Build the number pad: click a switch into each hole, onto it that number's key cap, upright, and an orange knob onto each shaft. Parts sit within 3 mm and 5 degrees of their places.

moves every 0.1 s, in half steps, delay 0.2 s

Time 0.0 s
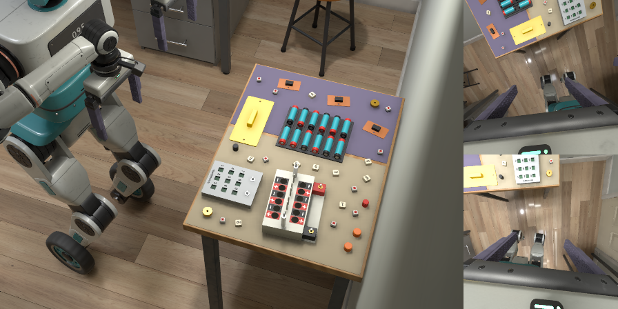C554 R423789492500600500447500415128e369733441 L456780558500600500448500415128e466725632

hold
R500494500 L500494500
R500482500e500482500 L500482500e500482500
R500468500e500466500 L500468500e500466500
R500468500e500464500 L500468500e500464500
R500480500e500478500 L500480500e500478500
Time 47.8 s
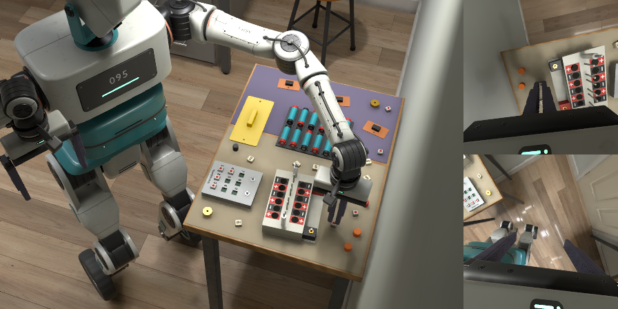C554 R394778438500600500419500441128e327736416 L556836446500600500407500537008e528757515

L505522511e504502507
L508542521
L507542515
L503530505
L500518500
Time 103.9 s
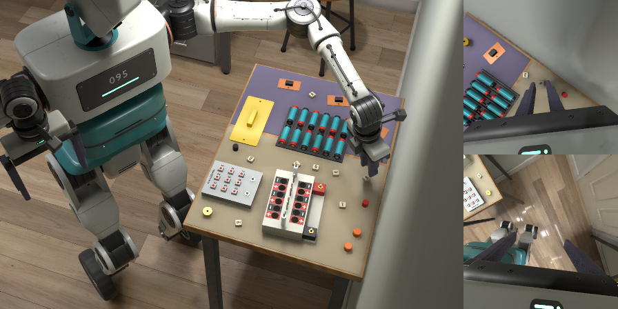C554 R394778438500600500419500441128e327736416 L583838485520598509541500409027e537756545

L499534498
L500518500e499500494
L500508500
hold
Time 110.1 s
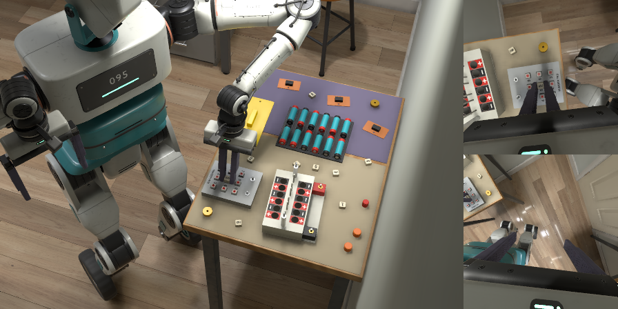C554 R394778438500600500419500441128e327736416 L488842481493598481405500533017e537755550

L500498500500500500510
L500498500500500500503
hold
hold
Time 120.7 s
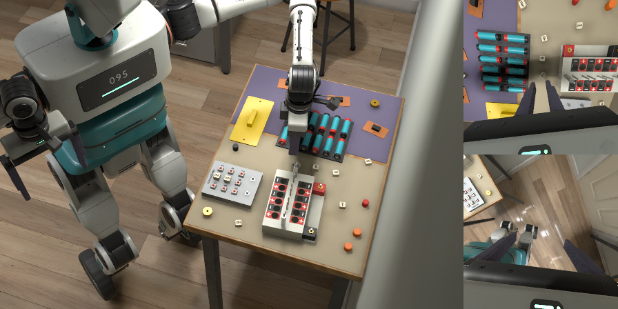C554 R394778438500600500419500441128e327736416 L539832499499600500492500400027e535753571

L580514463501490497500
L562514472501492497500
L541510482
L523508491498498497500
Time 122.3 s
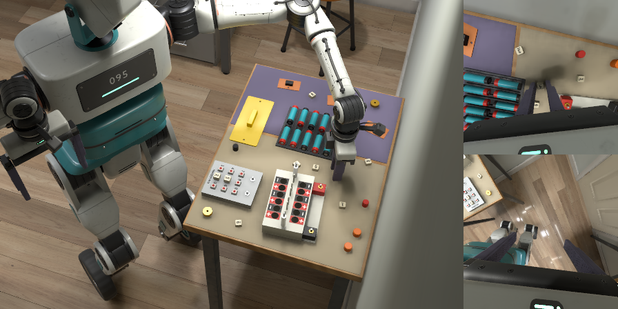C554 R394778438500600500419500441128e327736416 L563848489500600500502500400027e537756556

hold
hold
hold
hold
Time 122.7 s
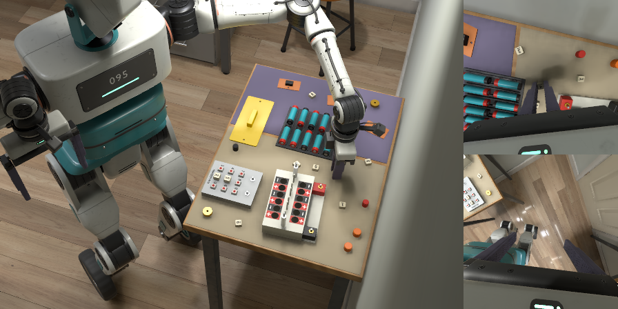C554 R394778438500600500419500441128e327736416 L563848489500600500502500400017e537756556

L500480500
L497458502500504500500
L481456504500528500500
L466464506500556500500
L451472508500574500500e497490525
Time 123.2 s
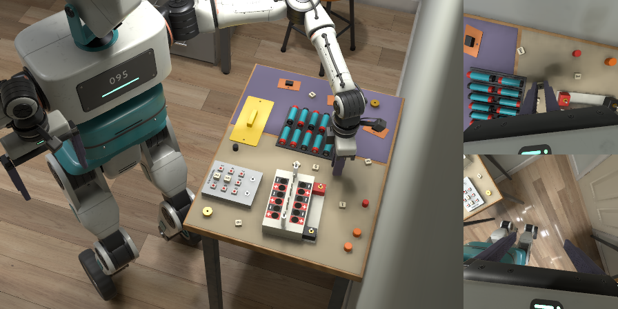C554 R394778438500600500419500441128e327736416 L561841490500600500493500400017e537755559

L439478511501584502500e496486524
L435482512501586502500
L435484512501586502500
L435486512501586502500
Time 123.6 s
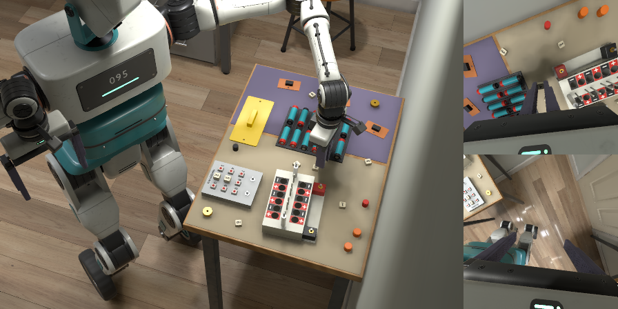C554 R394778438500600500419500441128e327736416 L548835492500600500436500423017e536753565

L433488510500586500500
L432488508500586500500
L432488508501586502500e499494505
L432490508501584502500e498488501
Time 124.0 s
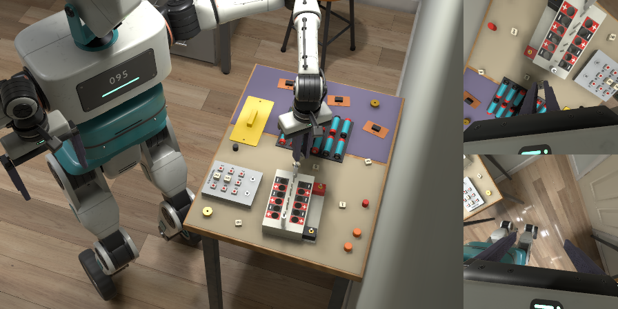C554 R394778438500600500419500441128e327736416 L534832494501600499402500478017e535753569

L432490508500584500500
L433490505500586500500
L433490505501586502500
L432492504501586502500
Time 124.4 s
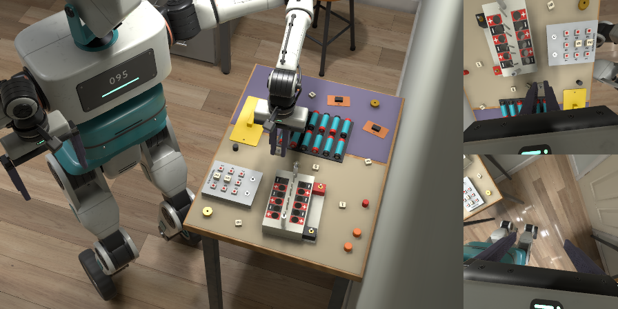C554 R394778438500600500419500441128e327736416 L519830496501600499410501543017e535752568

L433492501500586500500e502486473
L433490498500586500500
L433492494501586502500
L434496484501586502500
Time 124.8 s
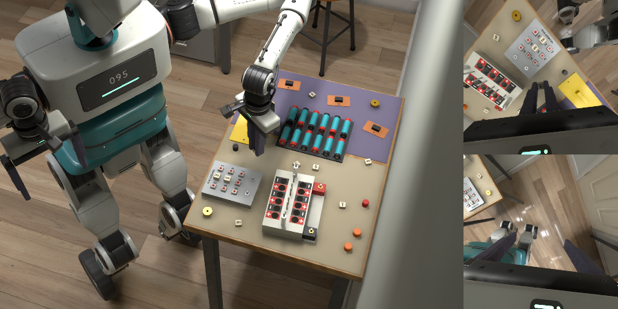C554 R394778438500600500419500441128e327736416 L504828496501600500455501589017e536749563

L442498474501582502500
L461504467498570501500e498488443
L479512469498554501500
L490512480498536501500
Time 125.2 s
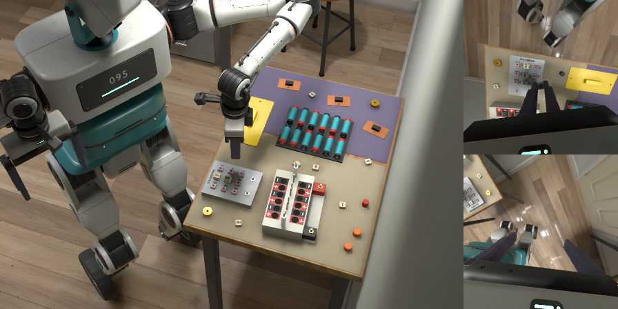C554 R394778438500600500419500441128e327736416 L492828491500600500515500599017e536747550

L493508492500520500500
hold
hold
hold
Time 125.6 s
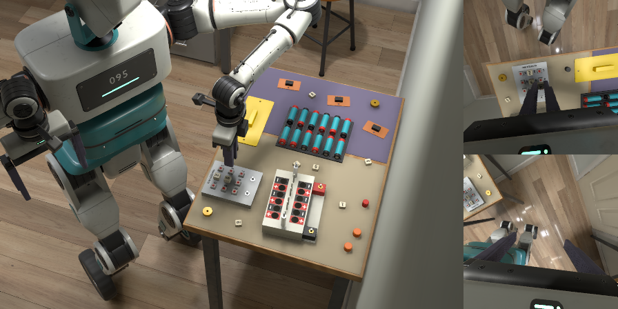C554 R394778438500600500419500441128e327736416 L490830488500600500533500595017e536747545

hold
L500522500
L500542500
L500542500
L500532500
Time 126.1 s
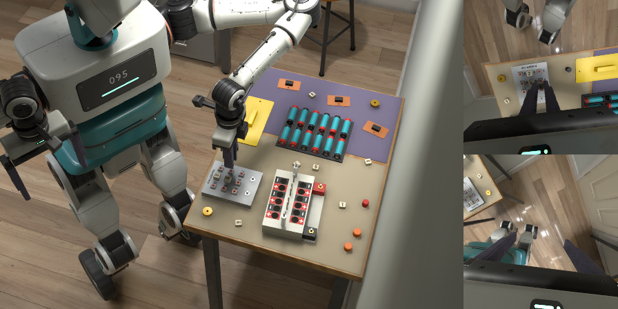C554 R394778438500600500419500441128e327736416 L490834488500600500532500595017e536749544

L498522501
L500518500
L500516500
L500518500
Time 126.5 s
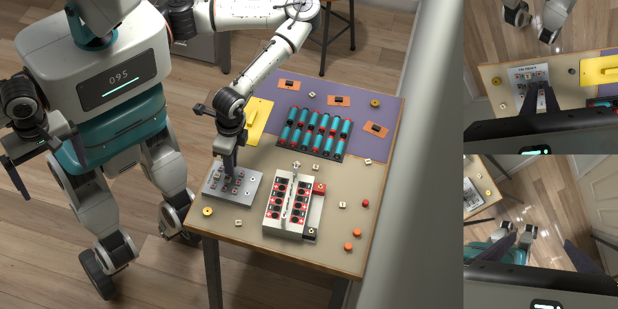C554 R394778438500600500419500441128e327736416 L490840488500600500532500595017e537752543

L500522500
L500528500
L501530502
hold
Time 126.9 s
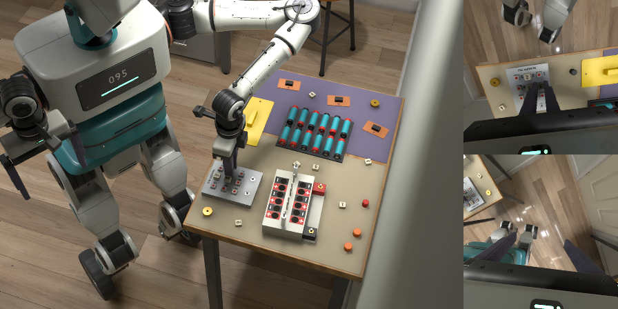C554 R394778438500600500419500441128e327736416 L490841488501600500532500595017e537753543

hold
hold
L500518500e501502497
L500508500e500496500
L500502500e501498502
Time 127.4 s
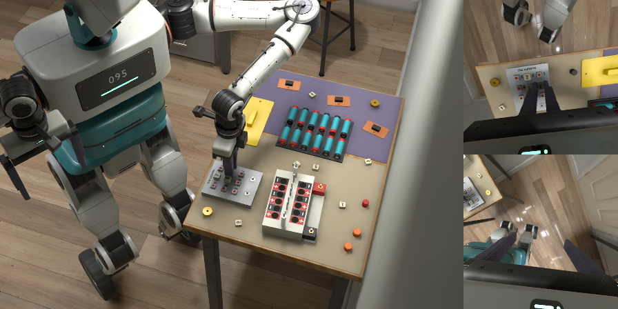C554 R394778438500600500419500441128e327736416 L490841488501600500532500595017e537753543

L500498500e502498503
hold
hold
hold
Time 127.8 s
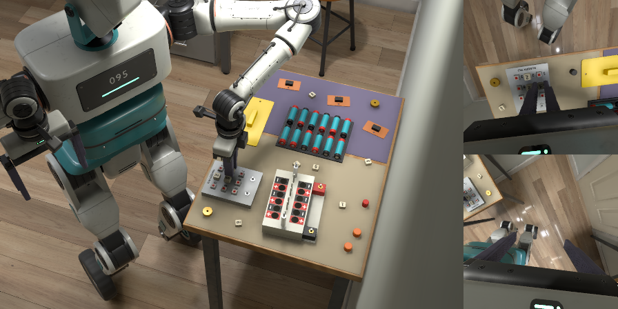C554 R394778438500600500419500441128e327736416 L490841488500600500532500595017e537752543

L500498500500500500510
L500498500500500500503
hold
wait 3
L500500500
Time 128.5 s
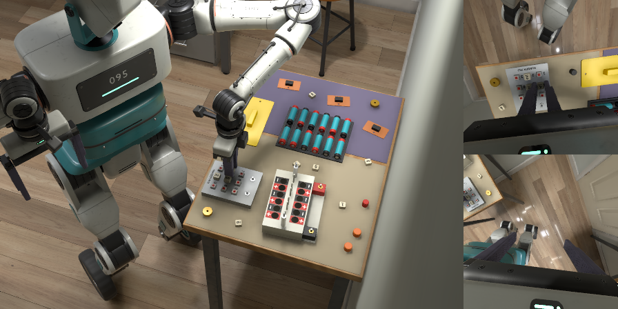C554 R394778438500600500419500441128e327736416 L490841488500600500532500595020e537752543

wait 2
L500478500
L502460503
L517460525
L535472547500500500507
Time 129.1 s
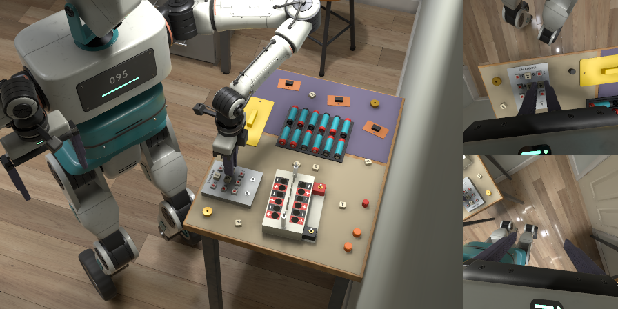C554 R394778438500600500419500441128e327736416 L490836489500600500532500595020e537750545

L555482560
L568488562500498500500
L578494551
L587498539502498499500
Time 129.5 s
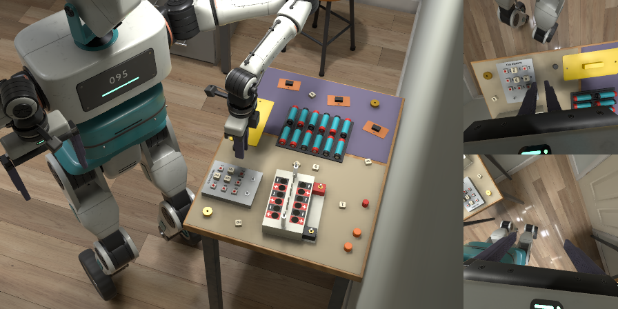C554 R394778438500600500419500441128e327736416 L501831500500600499532501595027e536752567

L592500521
L594502504502498499500
L593506488e500494500
L592508475
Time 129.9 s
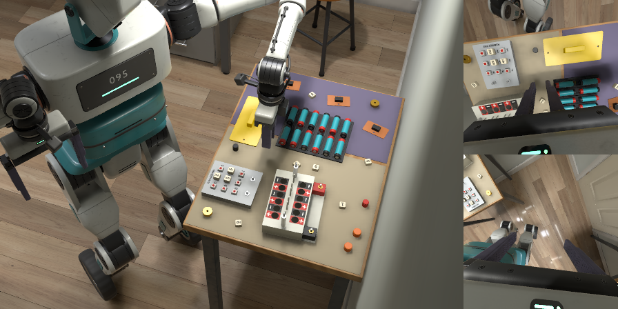C554 R394778438500600500419500441128e327736416 L521831506500600500530500595027e532756580

L589510462499498498500
L583514459
L569514463
L552514471
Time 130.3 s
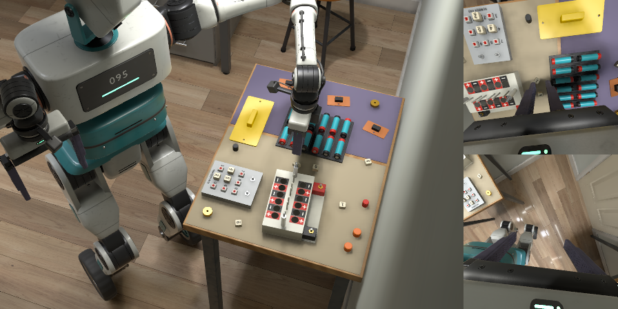C554 R394778438500600500419500441128e327736416 L541834499499600500529500596027e534754573

L532512483
L516508492
L508504498
hold
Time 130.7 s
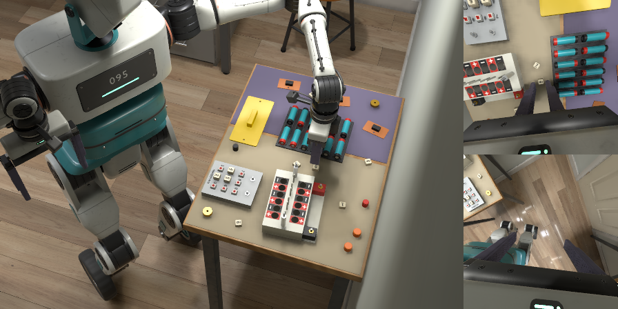C554 R394778438500600500419500441128e327736416 L549836495500600500529500596027e536754567

hold
hold
L499528498
L499554498
L502554499e503506489
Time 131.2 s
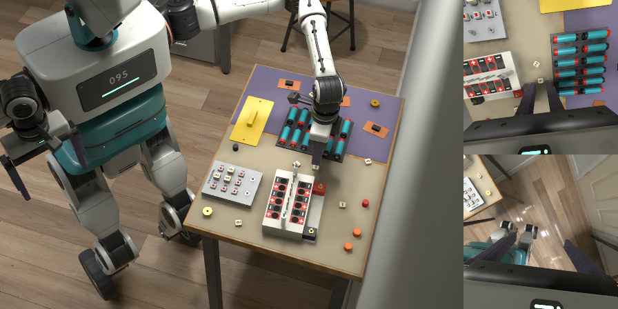C554 R394778438500600500419500441128e327736416 L549839494500600500529500596027e536755567

L502538499500500500500
L500520500
L500508500
L500502500
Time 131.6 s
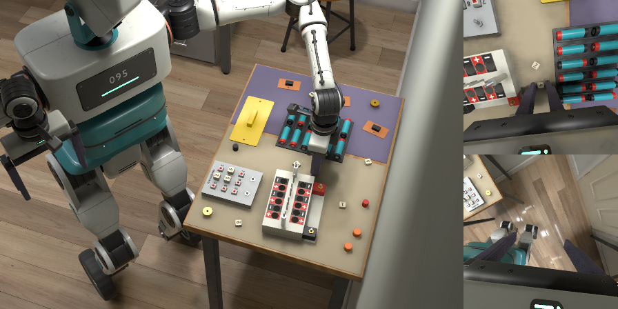C554 R394778438500600500419500441128e327736416 L549847494500600500529500596027e536756565

hold
L500500500500500500473
hold
hold
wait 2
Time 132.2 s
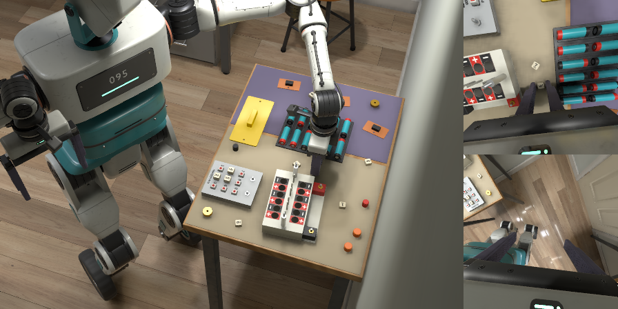C554 R394778438500600500419500441128e327736416 L549848494500600500529500596027e536757565

hold
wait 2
L500480500
L495458503500496500500
L476446514500480500500
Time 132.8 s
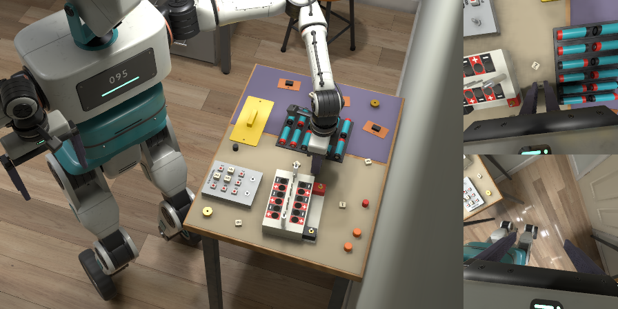C554 R394778438500600500419500441128e327736416 L549847494500600500529500596017e536756565

L454444525500460500500
L429450529500448500500
L409460527501442502500
L400470516501438502500
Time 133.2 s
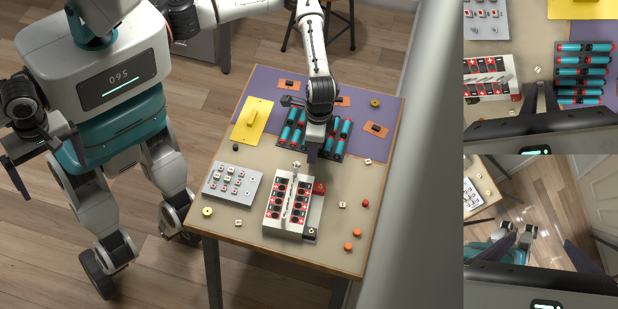C554 R394778438500600500419500441128e327736416 L542836498501600499509501600017e534755573

L395476500501438502500e502486487
L394482483502438503500e509474457
L396486467502438503500
L403490451501438502500
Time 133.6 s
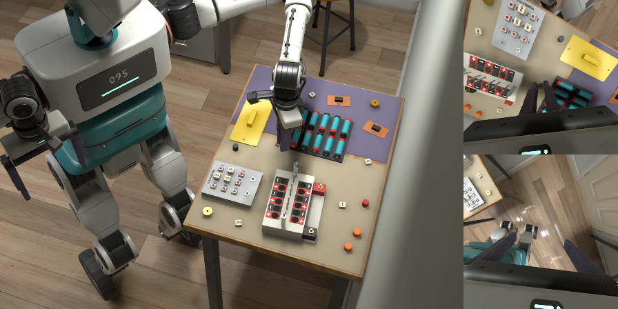C554 R394778438500600500419500441128e327736416 L520829500501600499463501593017e534752572

L409496438499438503500
L416500427499438503500
L426504423498440501500e489476381
L438508432498448501500e484482400
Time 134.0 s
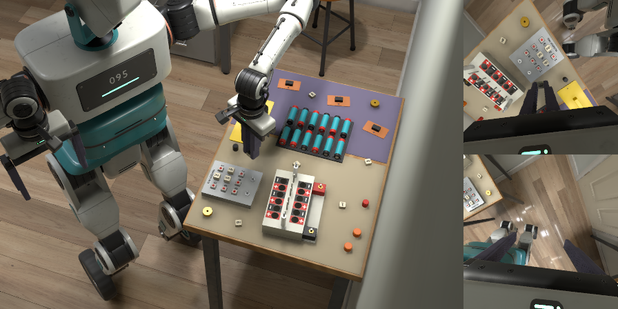C554 R394778438500600500419500441128e327736416 L499827489500600501425500566017e536746548

L452512447498460501500e485496425
L470512466498474501500e489500455
L486508485498486501500
L494502494498494501500
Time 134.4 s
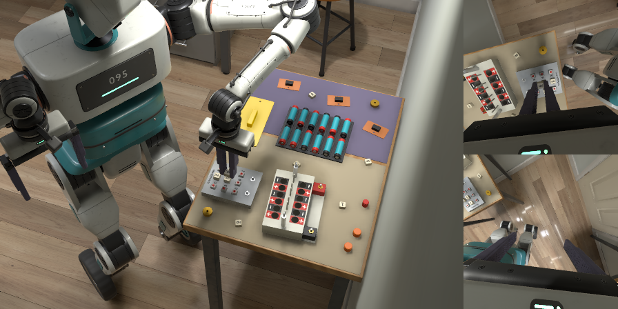C554 R394778438500600500419500441128e327736416 L486829475500600501407500536017e533744530

L497500499
hold
hold
L501522502
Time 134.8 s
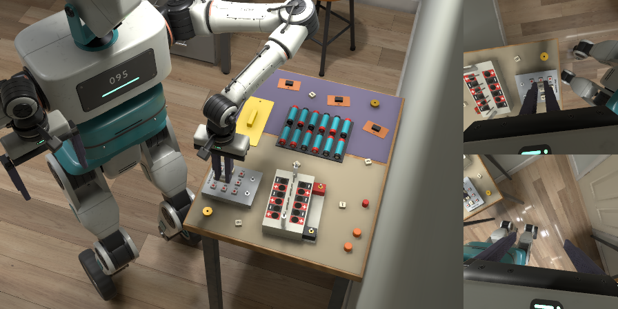C554 R394778438500600500419500441128e327736416 L485830474500600500405500532017e532744530

L501542502
L501542502
L500530500
L500522500
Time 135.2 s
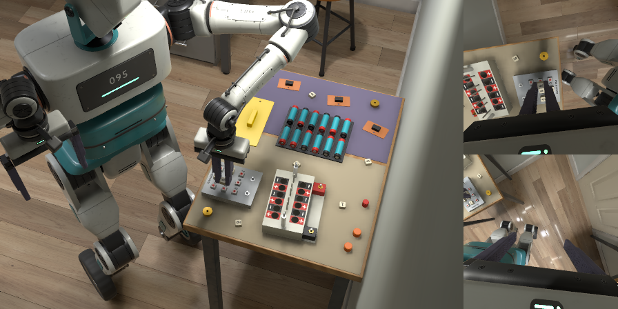C554 R394778438500600500419500441128e327736416 L485836474500600500405500532017e533747529

L500518500
L500518500
L500518500
L500520500
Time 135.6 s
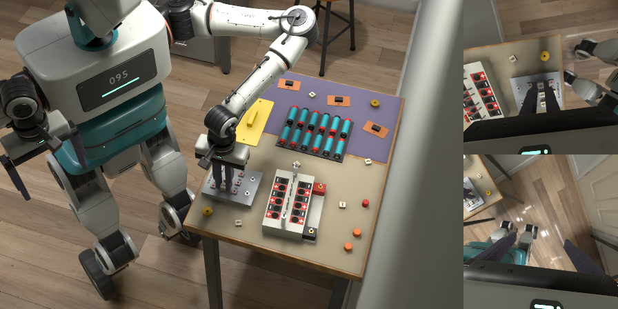C554 R394778438500600500419500441128e327736416 L485841474500600500405500532017e533750528

L500528500
L500530500
hold
hold
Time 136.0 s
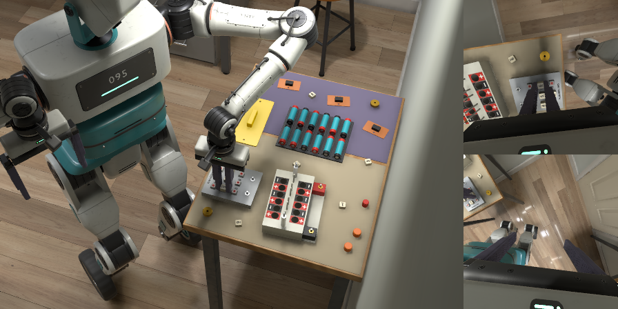C554 R394778438500600500419500441128e327736416 L485841474501600499405501532017e533750527

hold
L500520500
L500510500e498496497
L500504500
L500498500
hold
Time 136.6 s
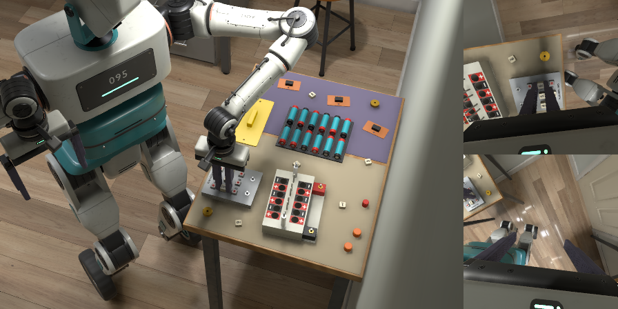C554 R394778438500600500419500441128e327736416 L485841474500600500405500532017e533749527

hold
hold
hold
L500498500500500500510
L500498500500500500503
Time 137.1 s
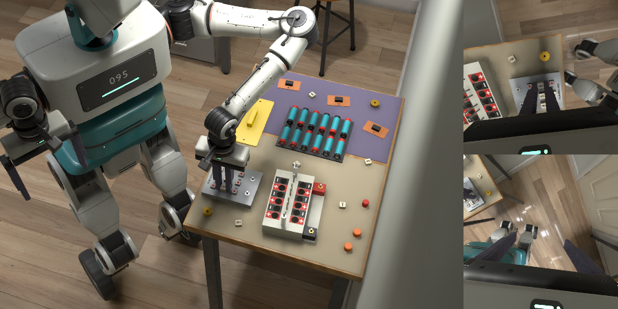C554 R394778438500600500419500441128e327736416 L485841474500600500405500532017e533749527

hold
hold
hold
hold
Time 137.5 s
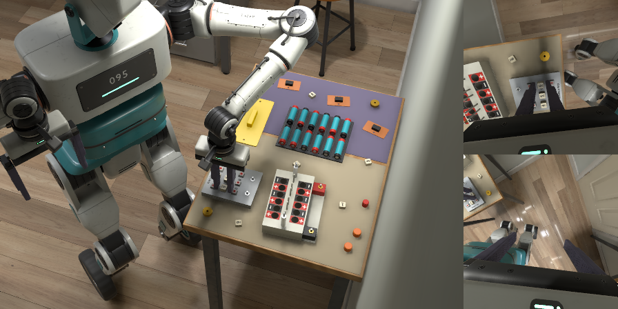C554 R394778438500600500419500441128e327736416 L485841474500600500405500533027e533749528

hold
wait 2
L500478500
L505460504500498500500
L521462527500490500500
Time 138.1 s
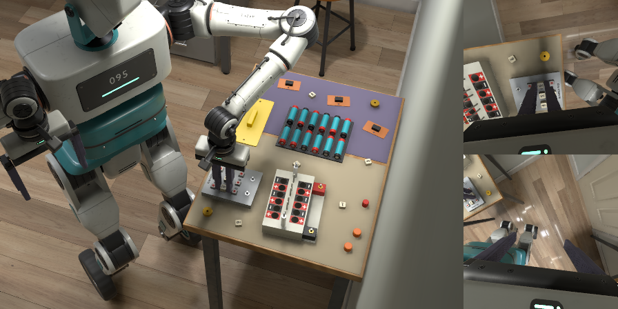C554 R394778438500600500419500441128e327736416 L485839474500600500405500533020e533748528

L538472552500482500507
L552482571501476502500
L560490580503474501500
L562494584502474499500e502512620
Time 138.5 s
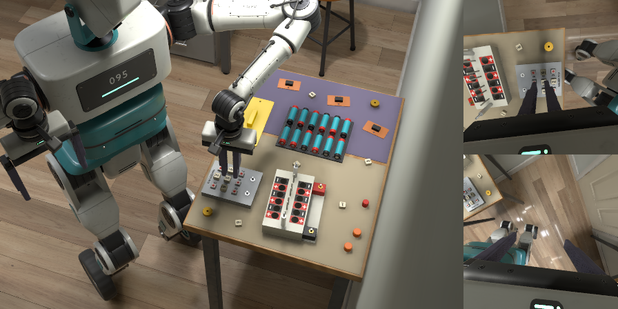C554 R394778438500600500419500441128e327736416 L493832484500600499402500521020e536747544

L565496584502474499500
L563498586502474499500
L563500586502472499500
L565500584502472499500
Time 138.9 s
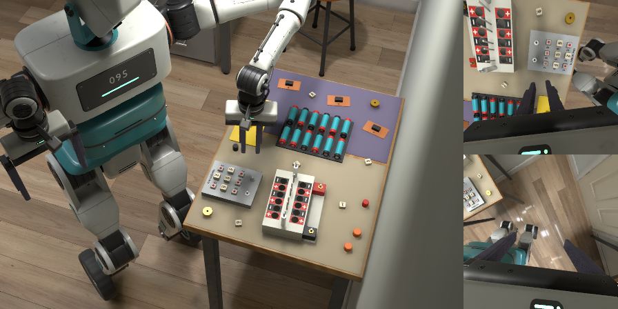C554 R394778438500600500419500441128e327736416 L507831503500600500400500501027e534752572

L565500584502474499500
L565502584502474499500
L565504584502474499500
L567504583502472499500e437546571
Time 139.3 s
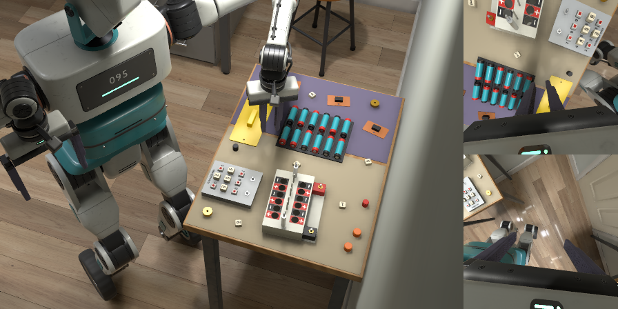C554 R394778438500600500419500441128e327736416 L521831522499600499402499480027e523763597

L567504583502472499500e442544554
L565506584502474499500e445534545
L566508586503474498500e452524536
L565510584503472498500e460520527
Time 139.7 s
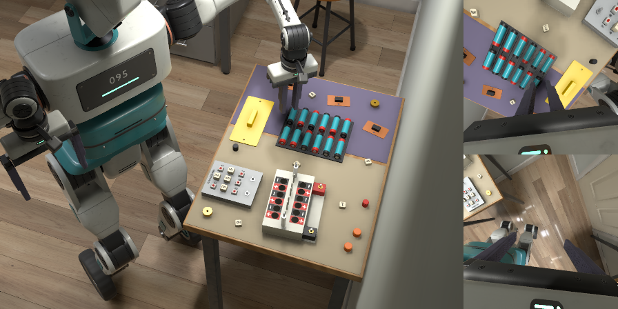C554 R394778438500600500419500441128e327736416 L535832540499600499408499460027e509772611

L565512580502474499500e465514523
L556512569502478499500e478508513
L542512554501482497500e485506507
L527508533501488497500
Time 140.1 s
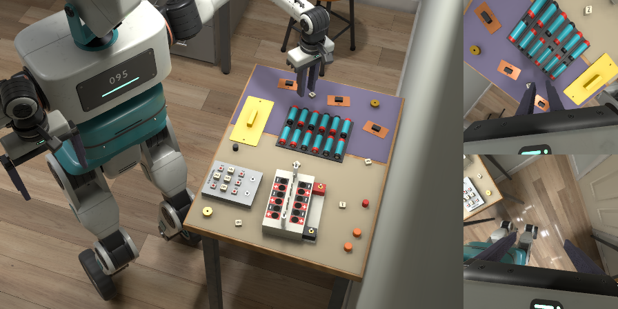C554 R394778438500600500419500441128e327736416 L548835558499600500418499443027e501775616

L515506517
L507502508502498499500
hold
hold
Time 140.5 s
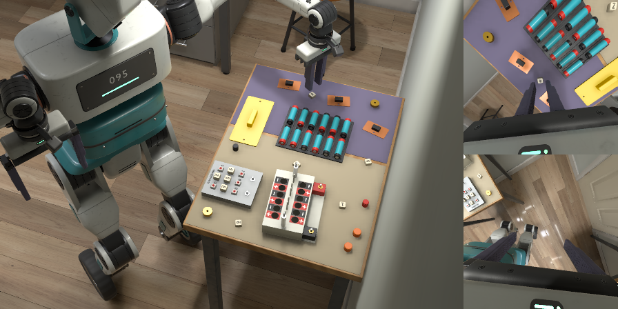C554 R394778438500600500419500441128e327736416 L552836563500600500421500439027e500776616

hold
L500530500
L500556500500502500500
L500552500
L499536498e498504501
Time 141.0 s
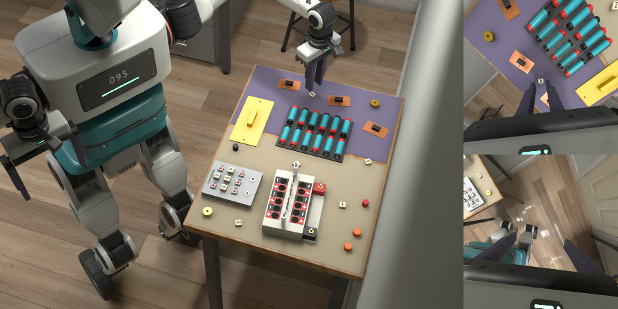C554 R394778438500600500419500441128e327736416 L552841563500600500421500439027e500775616

L500522500e499510498
L502510499e500502500
hold
hold
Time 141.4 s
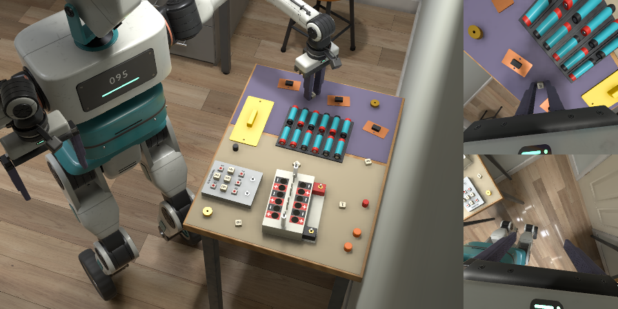C554 R394778438500600500419500441128e327736416 L552848563500600500421500439027e500776616

hold
L498500501500500500473
hold
L500500500
